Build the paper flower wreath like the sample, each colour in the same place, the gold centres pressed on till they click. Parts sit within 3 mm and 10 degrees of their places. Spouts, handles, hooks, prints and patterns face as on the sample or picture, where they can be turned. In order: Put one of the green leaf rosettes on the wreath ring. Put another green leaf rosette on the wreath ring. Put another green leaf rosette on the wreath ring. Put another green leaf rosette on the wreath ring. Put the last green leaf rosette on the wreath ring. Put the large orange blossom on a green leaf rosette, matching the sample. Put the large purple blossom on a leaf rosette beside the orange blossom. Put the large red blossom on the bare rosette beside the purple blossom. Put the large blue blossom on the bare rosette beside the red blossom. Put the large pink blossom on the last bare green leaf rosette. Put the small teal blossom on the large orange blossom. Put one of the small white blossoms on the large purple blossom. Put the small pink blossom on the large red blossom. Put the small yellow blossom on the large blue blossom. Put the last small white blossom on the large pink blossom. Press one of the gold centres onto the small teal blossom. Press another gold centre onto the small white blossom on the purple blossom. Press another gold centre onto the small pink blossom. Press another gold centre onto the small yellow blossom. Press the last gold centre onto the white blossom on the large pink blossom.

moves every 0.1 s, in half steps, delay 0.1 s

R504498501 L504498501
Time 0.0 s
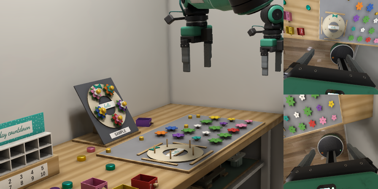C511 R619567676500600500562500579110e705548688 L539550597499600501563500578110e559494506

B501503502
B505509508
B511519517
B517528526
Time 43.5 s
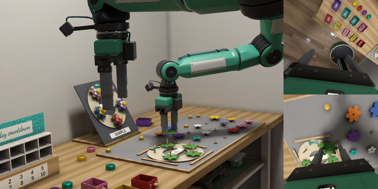C511 R515610632500600500556500583053e606545652 L482550478499600500519500598110e542494406

R451502412500504500500
R457504422
R469502445
R482500468
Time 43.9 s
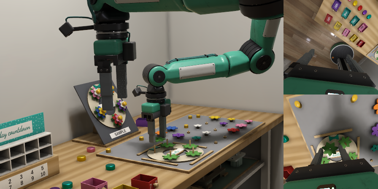C511 R505611616500600501557499582053e595548641 L482550478499600500519500598110e542494406

R493500486
hold
hold
hold
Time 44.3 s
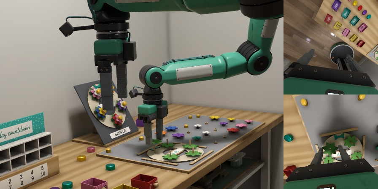C511 R504611614500600500557500582053e594548640 L482550478499600500519500598110e542494406

R504500501
hold
hold
R505500503
hold
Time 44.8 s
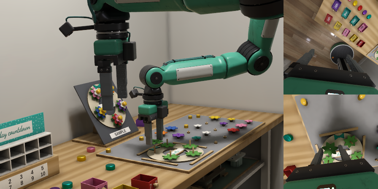C511 R504611614500600500557500582053e594548640 L482550478499600500519500598110e542494406

hold
R502498502
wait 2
R500502500
R500504500498502502500
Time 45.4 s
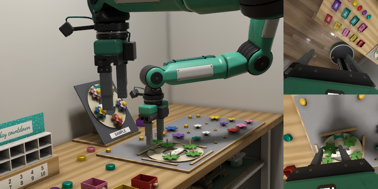C511 R504612614500600500557500582053e594548640 L482550478499600500519500598110e542494406

R502508500
R502514502
R502518502
R502520500
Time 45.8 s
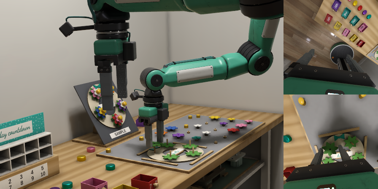C511 R504614614500600499558501582053e594548639 L482550478499600500519500598110e542494406

R502524500
R502522500
R504518501
R502510500
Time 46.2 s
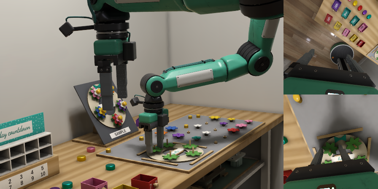C511 R504619614499600499558501582053e594548638 L482550478499600500519500598110e542494406

hold
R502500502
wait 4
R502498502
hold
hold
R500498500500500500510
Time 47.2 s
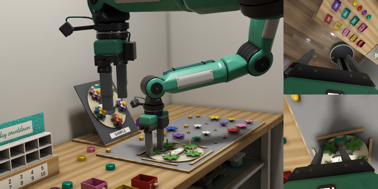C511 R504620614499600499558501582053e594549638 L482550478499600500519500598110e542494406

R500498500500500500507
hold
hold
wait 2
R504478503
